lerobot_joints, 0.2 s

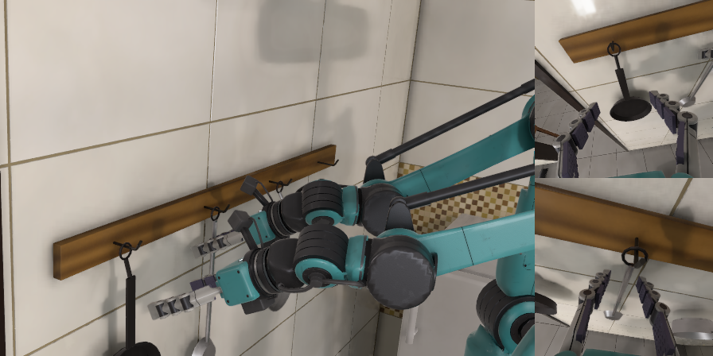R joints -23 -2 121 -42 43 51, 586 -68 1489, 85 -14 -51, -16 -99 0, 50. L joints 10 -21 114 30 35 -35, 517 191 1506, 86 -13 -50, -16 -99 -1, 91. Torso joints 489. Camera 103 1008 1949, 32 -91 -26, -93 -35 8
{"right_j1.pos": -23.1, "right_j2.pos": -2.1, "right_j3.pos": 121.0, "right_j4.pos": -41.7, "right_j5.pos": 43.4, "right_j6.pos": 51.1, "right_grip.pos": 43, "left_j1.pos": 9.9, "left_j2.pos": -21.5, "left_j3.pos": 113.8, "left_j4.pos": 29.5, "left_j5.pos": 34.7, "left_j6.pos": -35.1, "left_grip.pos": 79, "t1.pos": 489.5}

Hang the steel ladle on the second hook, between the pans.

{"right_j1.pos": -23.9, "right_j2.pos": -3.2, "right_j3.pos": 121.2, "right_j4.pos": -42.8, "right_j5.pos": 43.7, "right_j6.pos": 52.3, "right_grip.pos": 52, "left_j1.pos": 9.9, "left_j2.pos": -21.5, "left_j3.pos": 113.7, "left_j4.pos": 29.6, "left_j5.pos": 34.7, "left_j6.pos": -35.1, "left_grip.pos": 79, "t1.pos": 489.5}
